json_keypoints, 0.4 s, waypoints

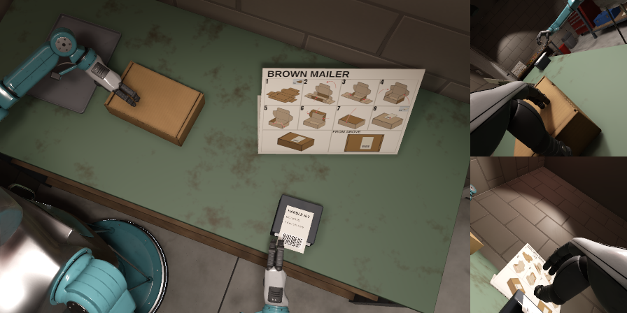R 331 -518 958, 81 32 -49, 44 22 87, 31, tips 15 24 124, 21 70 125, 4 70 126. L 518 90 895, 5 -21 -98, 5 98 -21, 86, tips 15 4 124, 21 -97 125, 4 -98 125. Base. Camera 178 -479 2173, 25 13 -96, 48 -87 0
{"right": {"points": [233.4, -555.8, 1016.8, 319.2, -523.3, 935.2, 342.1, -512.2, 979.8], "thumb": [14.7, 23.7, 124.4], "index": [20.8, 69.7, 125.2], "middle": [3.8, 70.2, 125.6]}, "left": {"points": [511.9, 115.0, 1012.6, 521.1, 141.6, 884.5, 515.4, 38.1, 906.4], "thumb": [15.2, 3.6, 124.3], "index": [21.0, -97.1, 125.5], "middle": [4.2, -97.7, 125.0]}, "base": [0.0, 0.0, 0.000]}

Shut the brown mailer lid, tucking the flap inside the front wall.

{"right": {"points": [222.7, -590.8, 962.3, 312.2, -561.3, 883.7, 334.8, -553.5, 929.1], "thumb": [14.6, 23.9, 124.3], "middle": [3.3, 70.9, 125.6]}, "left": {"points": [512.1, 114.3, 1009.8, 520.8, 141.5, 882.2, 515.1, 39.6, 902.4], "thumb": [15.1, 3.4, 124.3], "index": [21.1, -97.3, 125.5], "middle": [5.2, -93.4, 125.8]}}
